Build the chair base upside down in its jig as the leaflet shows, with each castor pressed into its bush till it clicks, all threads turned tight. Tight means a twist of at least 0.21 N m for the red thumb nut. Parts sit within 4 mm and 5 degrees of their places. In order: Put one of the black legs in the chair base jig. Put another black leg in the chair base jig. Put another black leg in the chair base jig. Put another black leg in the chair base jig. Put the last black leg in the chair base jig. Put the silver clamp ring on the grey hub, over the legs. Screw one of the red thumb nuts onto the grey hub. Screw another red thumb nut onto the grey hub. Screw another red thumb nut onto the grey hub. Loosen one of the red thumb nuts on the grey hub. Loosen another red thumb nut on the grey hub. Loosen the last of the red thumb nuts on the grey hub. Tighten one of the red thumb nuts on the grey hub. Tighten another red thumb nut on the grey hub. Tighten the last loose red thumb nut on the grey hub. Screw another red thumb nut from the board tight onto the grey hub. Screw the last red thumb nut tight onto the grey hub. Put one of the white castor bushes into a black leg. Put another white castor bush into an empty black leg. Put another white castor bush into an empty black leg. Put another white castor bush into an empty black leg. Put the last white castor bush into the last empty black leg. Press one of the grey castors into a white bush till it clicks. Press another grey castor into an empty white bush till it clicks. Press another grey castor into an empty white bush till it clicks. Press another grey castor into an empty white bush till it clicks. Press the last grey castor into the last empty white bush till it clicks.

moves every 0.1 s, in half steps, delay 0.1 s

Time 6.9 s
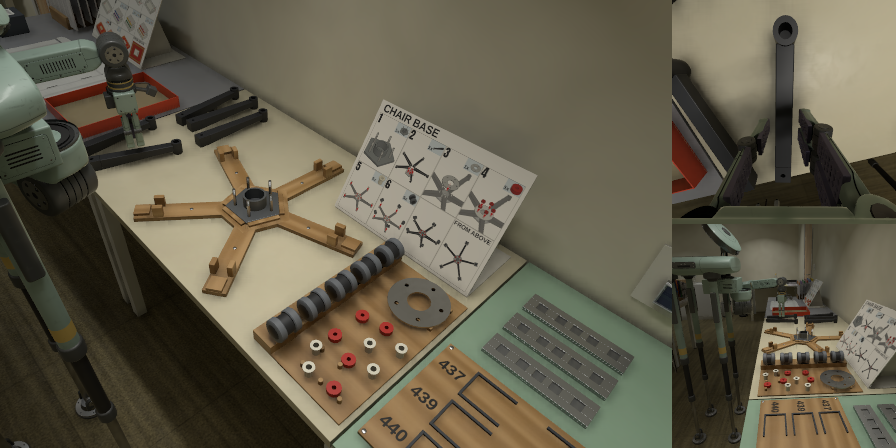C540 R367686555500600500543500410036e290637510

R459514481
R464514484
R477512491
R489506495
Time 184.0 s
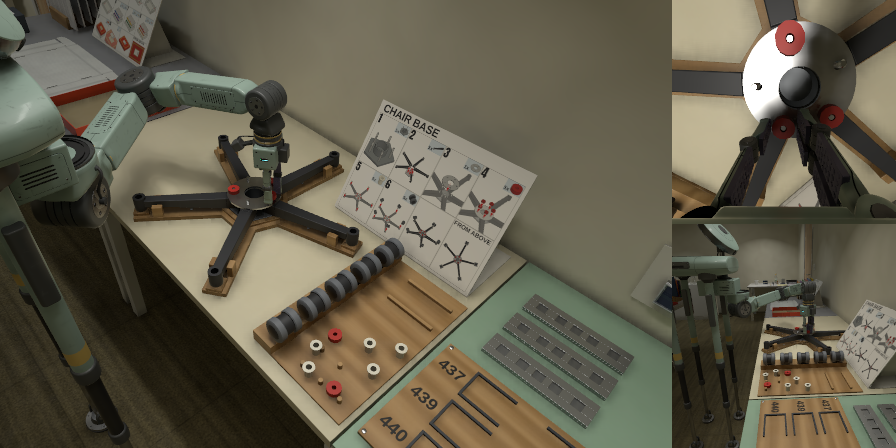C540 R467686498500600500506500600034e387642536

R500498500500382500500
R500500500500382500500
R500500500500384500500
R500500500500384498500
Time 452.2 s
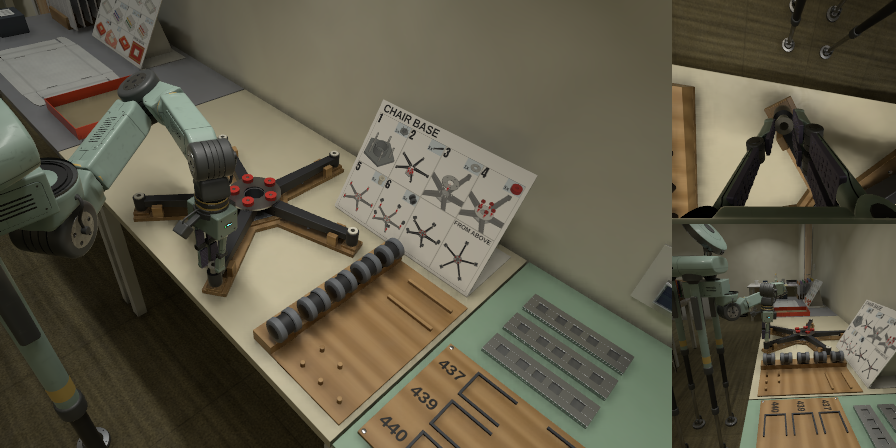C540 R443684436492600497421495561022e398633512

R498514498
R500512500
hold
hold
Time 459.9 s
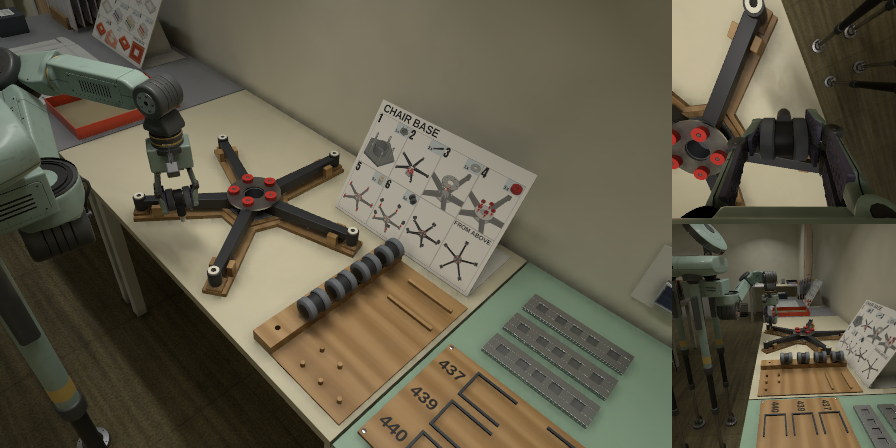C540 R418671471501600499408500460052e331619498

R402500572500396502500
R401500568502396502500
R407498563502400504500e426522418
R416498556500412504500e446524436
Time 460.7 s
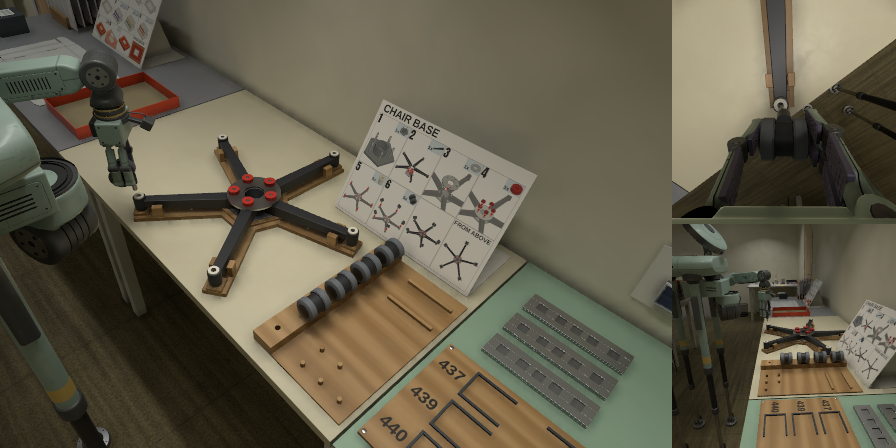C540 R384671494501600500509500400052e299623464

hold
hold
hold
hold
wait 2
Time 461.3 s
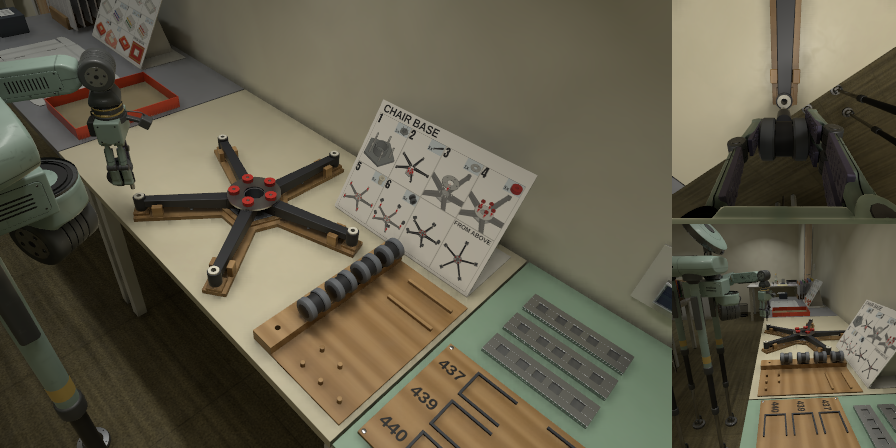C540 R383671495500600500512500401052e299622463

R508502501
R514510502498500502500
R512524503
R506536501
R502534500
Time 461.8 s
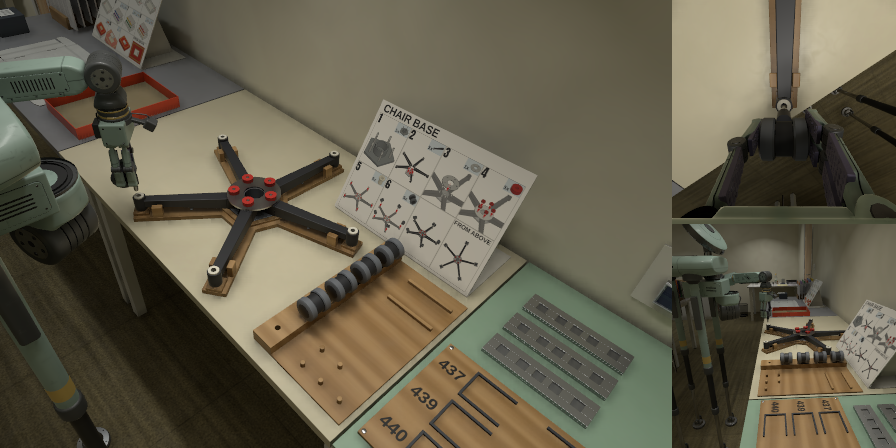C540 R385674495499600499512499401052e301622466

R500522500
R500510498
hold
hold
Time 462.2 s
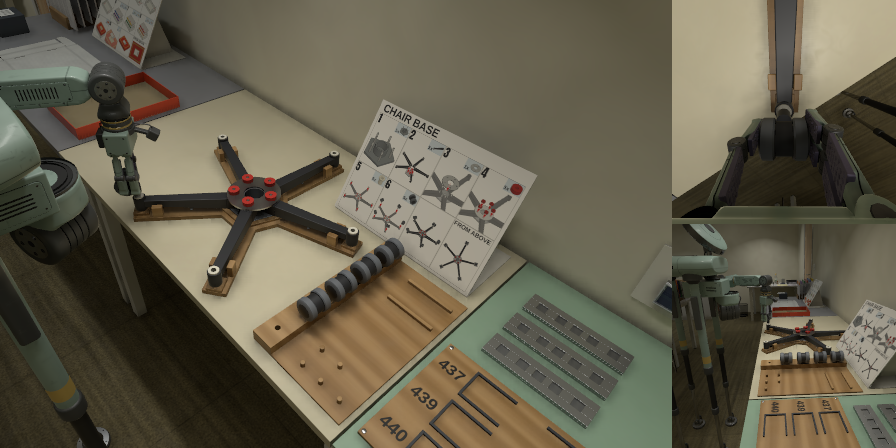C540 R385679495499600499512499401052e300624467

hold
R500504502
R500510500
R500516500
R500520500
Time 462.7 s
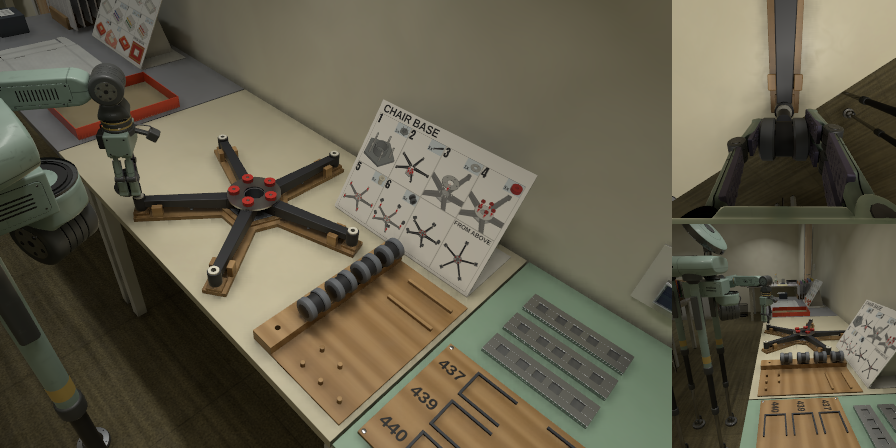C540 R385680495499600499512499401052e300624467

R500524500
R500528500
R500532500
R500534500
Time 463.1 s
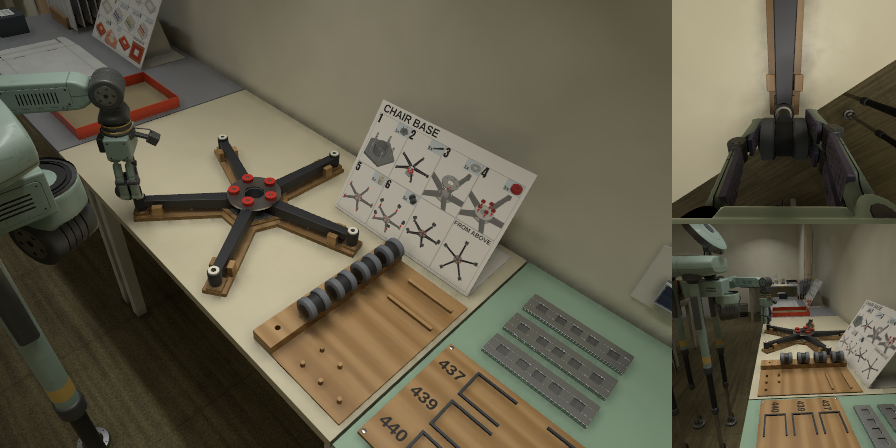C540 R385682495500600499512499401052e299625467

R500536500
hold
R500530500
R500522500
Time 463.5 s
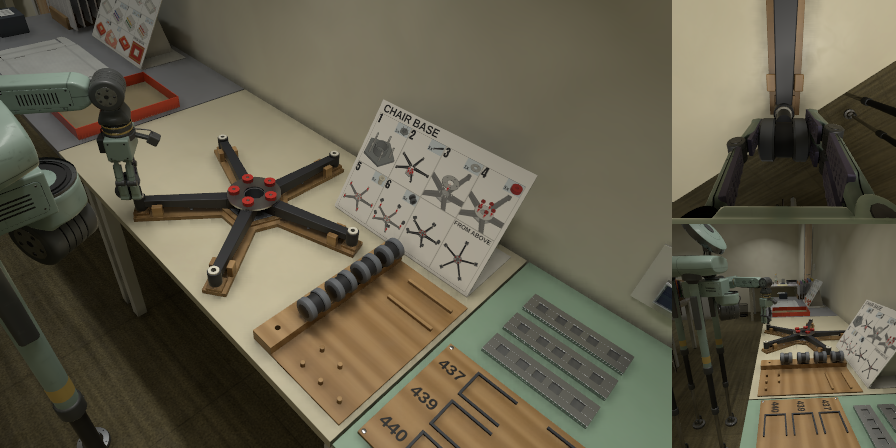C540 R385682495499600500513500401053e300625467

R500512500
R500502500
R500496500
R500492500
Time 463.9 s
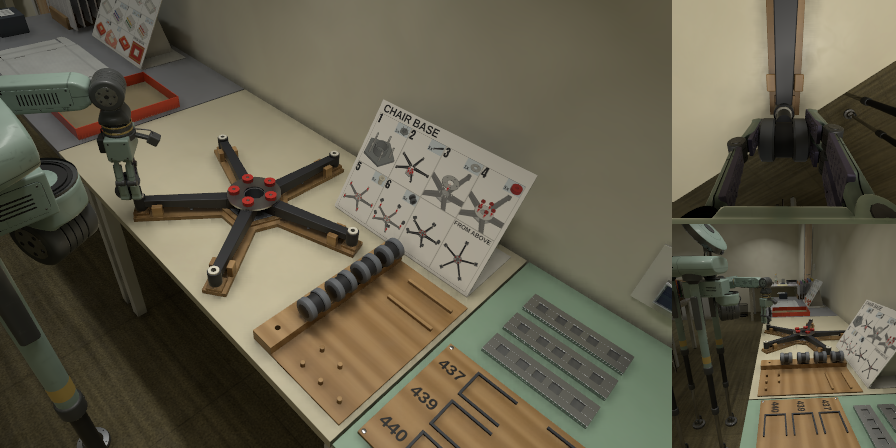C540 R385682495499600500513500401052e300625467

hold
hold
R500492500
hold
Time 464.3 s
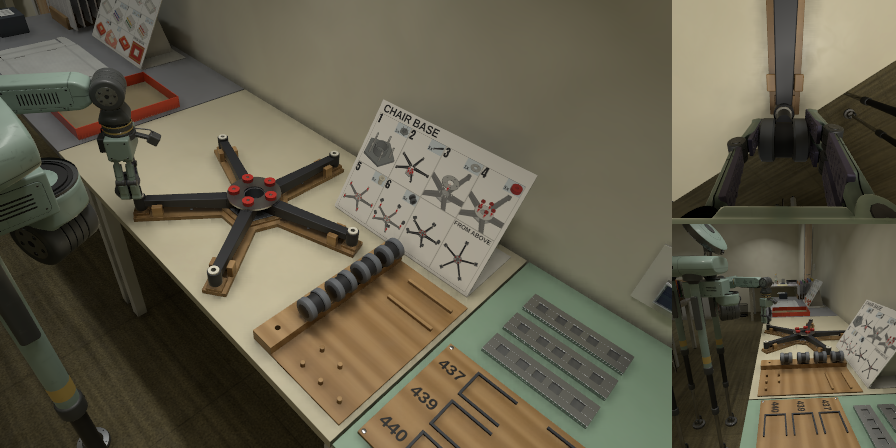C540 R385682495499600500513500401052e300625467

R500494500500502500510
R500496500500502500509
hold
hold
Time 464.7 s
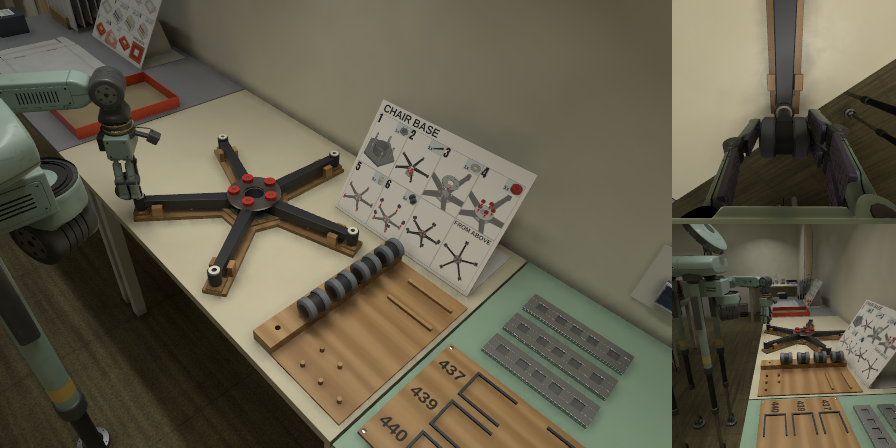C540 R385681495499600500512500401062e300625467

hold
R500500500
hold
hold
hold
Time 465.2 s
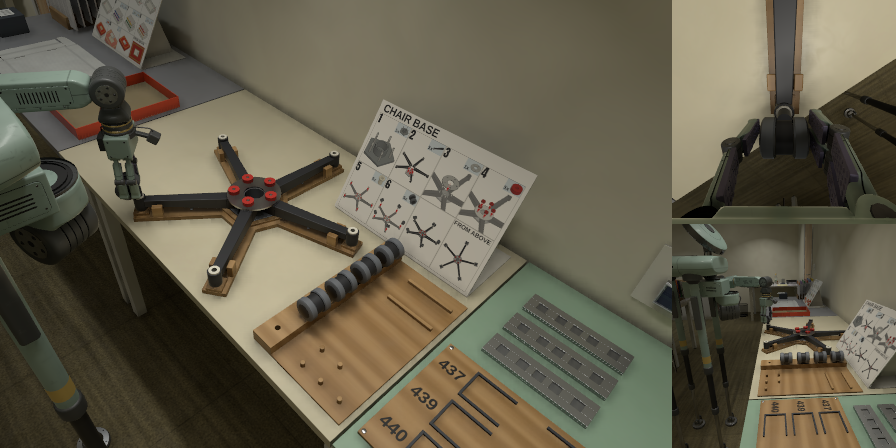C540 R385681495499600500512500401061e300625467

hold
R500488500
R500474500
R500454500
R502442500500498500500
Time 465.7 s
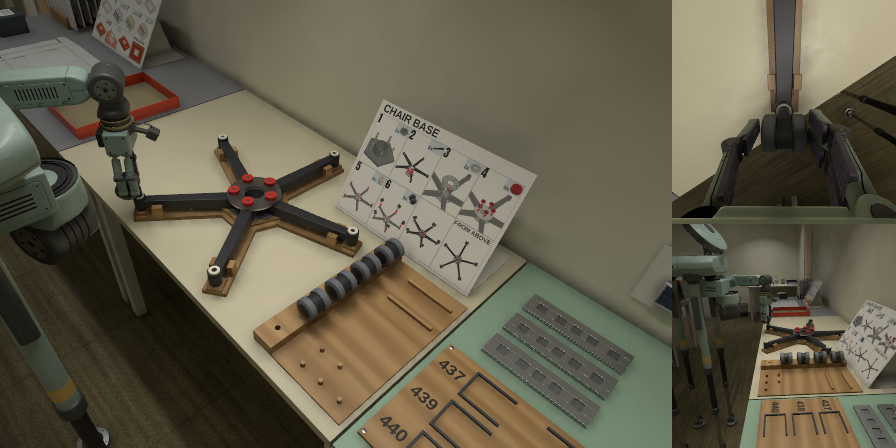C540 R385678495499600500512500401061e300624467

R516452496500492500500e514484513
R535476490500484500500e522494536
R568494482498472498500e543488561
R598498475500458498500e571488590
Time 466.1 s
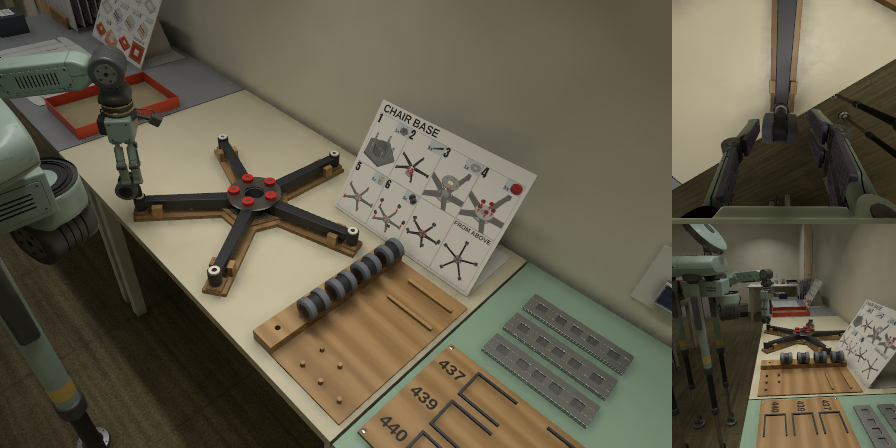C540 R390669494499600500519500402061e303621469

R621500468500448498500e598496616
R631502467500446498500e618494615
R635502464502444498500e636500611
R631502465502444498500e644508596
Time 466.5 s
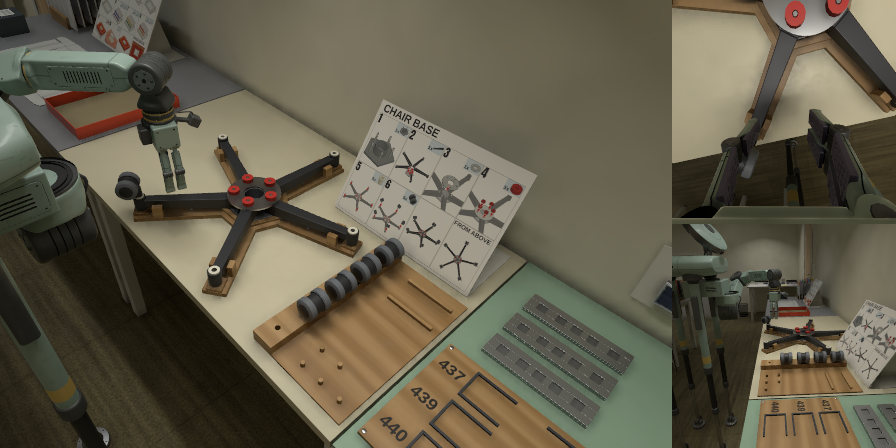C540 R414669488500600500552500415061e321619490

R635502464502442498500e653510583
R635502466502442498500e656508563
R635504464502442498500e658510546
R633508465502444496500e652510529
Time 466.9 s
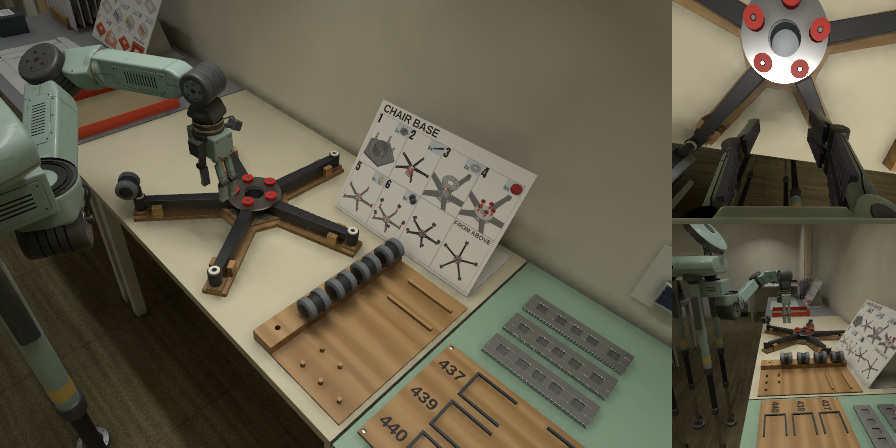C540 R442670480500600501582501443061e353619507

R635510464502444496500e651516517
R635510464502442498500e647508499
R631512467502444498500e635496480
R631512469502444498500e634512474
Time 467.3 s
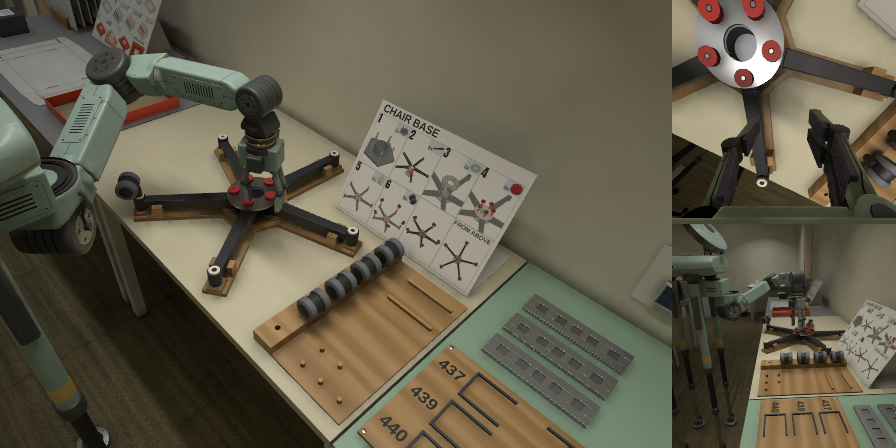C540 R469672473499600502598501480061e385621511

R633514467502444498500e633516465
R637516466502442498500e629510451
R633514467504442498500e618498438
R635512466504442498500e617504428
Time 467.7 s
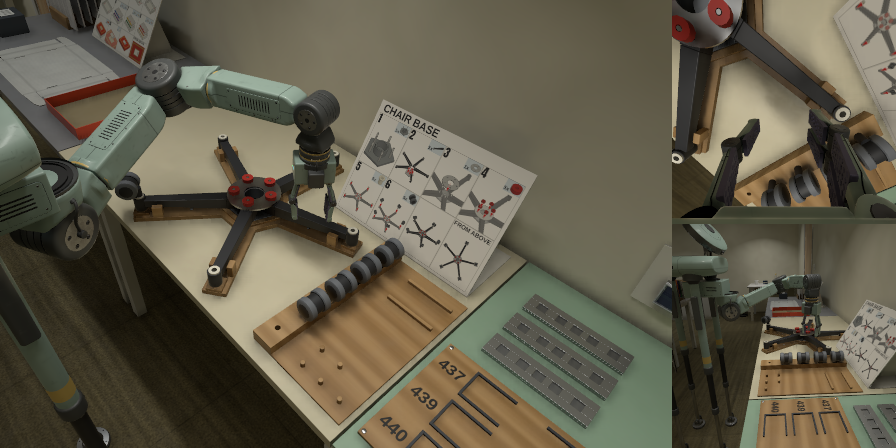C540 R496674466498600503598501519061e412622503

R633510469502444498500
R633510469502444498500
R620506472504450498500
R602504474504456498500
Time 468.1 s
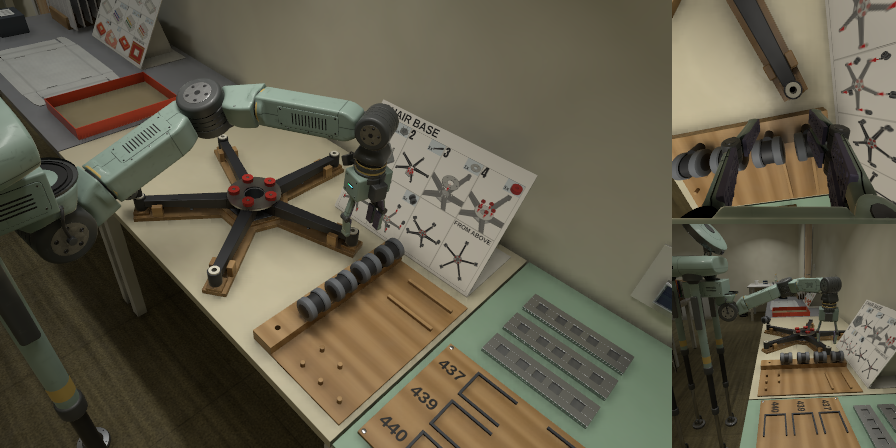C540 R523676459496600503583502556061e437624486

R567504486502470498500
R538504494502484496500
hold
R504498504502498498500
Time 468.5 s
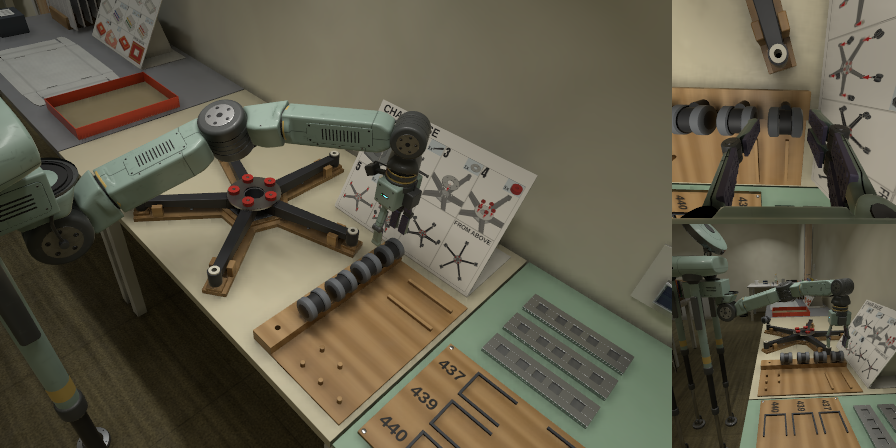C540 R535677455496600503571500570061e449628471

hold
R500500502500500500500
hold
hold
